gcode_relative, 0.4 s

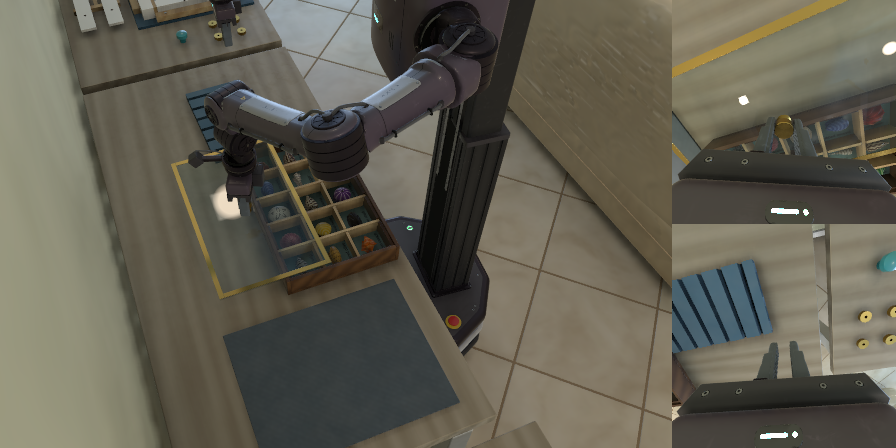R 410 -424 132, 0 0 -100, 0 -100 0, 16. L 476 114 95, 1 1 -100, -32 -95 -1, 25. Base. Camera 556 1051 1198, -18 -59 -79, -96 28 0

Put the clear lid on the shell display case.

T2 G91 G1 X-93.2 Y-16.4 Z0.4 A-0.2 B0.0 C-0.8 S0.0
